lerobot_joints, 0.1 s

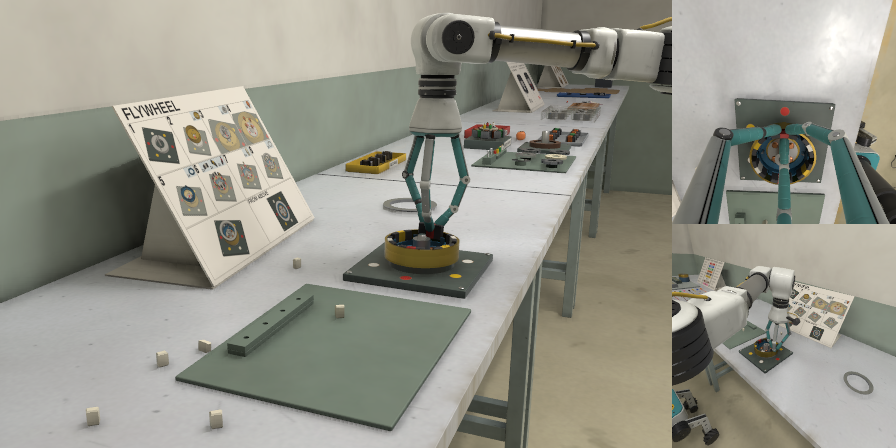R joints 83 79 -71 111 91 -94 -122, 513 -467 59, -1 5 -100, -89 45 3, 9, tips 0 -12 199, 8 4 200, -10 6 199. Torso joints 257. Base. Camera 207 598 356, 39 -88 -26, -91 -41 0
{"j1.pos": 82.9, "j2.pos": 79.2, "j3.pos": -71.2, "j4.pos": 110.9, "j5.pos": 91.4, "j6.pos": -94.4, "j7.pos": -121.7, "grip.pos": 5, "thumb_x.pos": 0.0, "thumb_y.pos": -11.7, "thumb_z.pos": 198.5, "index_x.pos": 8.4, "index_y.pos": 4.2, "index_z.pos": 199.6, "middle_x.pos": -10.2, "middle_y.pos": 6.4, "middle_z.pos": 199.2, "t1.pos": 256.7, "forward.pos": 0.0, "left.pos": 0.0, "turn_left.pos": 0.0}

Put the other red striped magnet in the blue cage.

{"j1.pos": 82.9, "j2.pos": 79.2, "j3.pos": -71.2, "j4.pos": 110.9, "j5.pos": 91.4, "j6.pos": -94.4, "j7.pos": -121.7, "grip.pos": 7, "thumb_x.pos": 0.0, "thumb_y.pos": -14.2, "thumb_z.pos": 198.5, "index_x.pos": 9.9, "index_y.pos": 5.7, "index_z.pos": 198.9, "middle_x.pos": -10.9, "middle_y.pos": 6.5, "middle_z.pos": 199.0, "t1.pos": 256.7, "forward.pos": 0.0, "left.pos": -0.1, "turn_left.pos": 0.0}
